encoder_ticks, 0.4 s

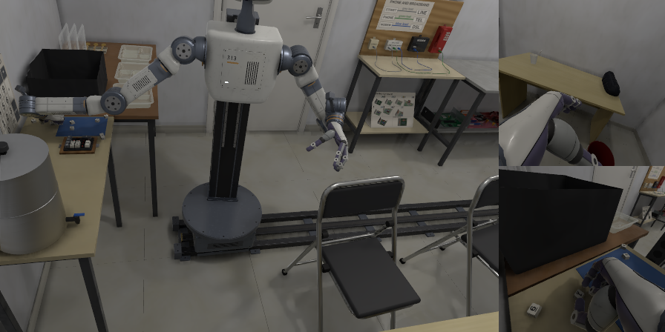R joints 16 47 88 39 -60 -97 145, 0 -810 20, -35 -35 -87, -72 70 0, 10, tips 17 29 106, 18 65 108, 7 43 74, -9 40 66, -21 39 59. L joints -3 37 13 139 36 -67 77, 494 262 275, 52 -65 -56, -81 -58 -8, 96, tips 15 12 123, 21 -106 124, 4 -106 125, -13 -107 122, -28 -104 102. Torso joints 681. Base. Camera 1414 -154 955, -77 15 -62, 8 99 13
2234,2583,3045,2487,1370,944,3703,10,17,29,106,18,65,108,7,43,74,-9,40,66,-21,39,59,2018,2464,2196,3632,2462,1283,2925,96,15,12,123,21,-106,124,4,-106,125,-13,-107,122,-28,-104,102,681,0,0,2048

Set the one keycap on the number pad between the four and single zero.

2229,2575,3053,2500,1377,955,3703,11,17,28,106,18,65,108,7,43,74,-10,40,66,-21,39,59,2019,2464,2195,3632,2462,1283,2926,96,15,12,123,21,-106,124,4,-106,125,-13,-107,122,-28,-104,102,681,0,0,2048
